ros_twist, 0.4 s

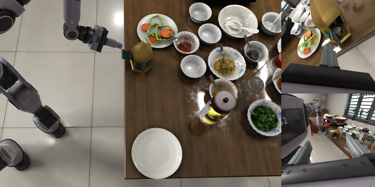R 373 -116 1137, -26 96 -7, 93 27 24, 94. L 241 576 843, 63 61 -48, 20 -73 -65, 0. Camera 689 156 1825, -21 31 -93, 72 69 6

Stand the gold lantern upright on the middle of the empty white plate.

right_twist: {linear: {x: 0.000, y: 0.000, z: 0.000}, angular: {x: 0.00, y: 0.00, z: 0.00}}
right_gripper: {position: 0.094}
left_twist: {linear: {x: 0.071, y: -0.036, z: 0.000}, angular: {x: -0.46, y: -0.40, z: 0.06}}
left_gripper: {position: 0.000}
